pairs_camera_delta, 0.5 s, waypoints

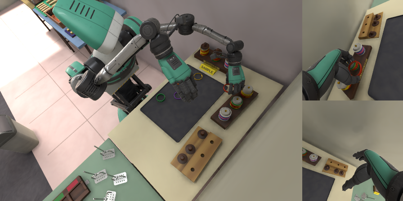R 111 -55 612, 20 49 85, 60 62 -50, 96, tips 15 -12 123, 21 106 124, 4 106 125, -13 107 122, -28 104 102. L 425 -71 945, 18 50 85, -3 -86 51, 53, tips 15 -11 125, 21 -79 125, 3 -79 125, -12 -73 122, -28 -75 110. Base. Camera 985, -20 -49 -85

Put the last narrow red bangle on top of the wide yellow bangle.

R: position x=+0 y=+0 z=+0 | L: position x=+102 y=-18 z=-16 rotation rx=-5.2 ry=-12.9 rz=-22.7 grip=-15 thumb thumb_x=+0 thumb_y=-6 thumb_z=+0 index index_x=+0 index_y=+3 index_z=+0 middle middle_x=+0 middle_y=+2 middle_z=+0 ring ring_x=+0 ring_y=-1 ring_z=+0 little little_x=+0 little_y=-1 little_z=+0 | base forward=+0 left=+0 turn_left=+0.0
